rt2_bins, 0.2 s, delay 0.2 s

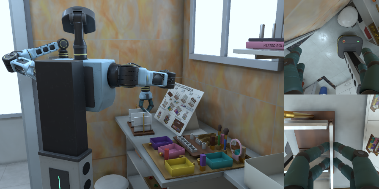R 544 -147 108, 0 -3 -100, 56 -83 2, 0, tips 19 -8 131, 19 8 131, -19 8 130, -19 -8 130. L 353 336 329, 0 0 -100, 0 -100 0, 112, tips 19 66 131, 19 -66 131, -19 -66 131, -19 66 131. Base. Camera -952 -696 568, 91 35 -21, 36 -93 -1

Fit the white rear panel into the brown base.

0 127 128 127 130 125 128 255 128 128 128 128 128 128 128 128 128 128 128 128 128 128 128 128 128 128 0 128 128 128 128 128 128 128 128 128 128 128 128 128 128 128
